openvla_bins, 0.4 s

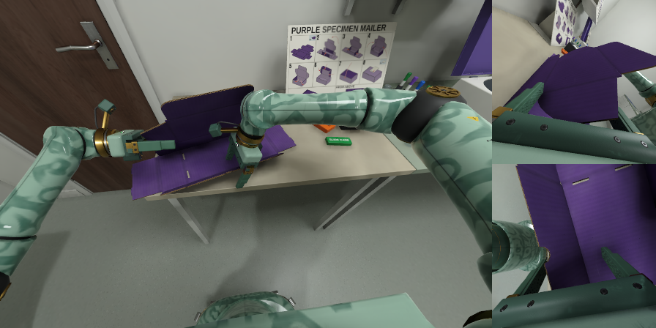R -35 18 501, -32 65 68, -33 -76 56, 99. L -197 -63 437, 95 -9 31, 32 30 -90, 110. Base. Head -7 52. Camera 422, 0 -62 -79

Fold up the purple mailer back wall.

128 128 128 128 128 128 232 116 96 150 128 121 121 254 128 128 128 128 128
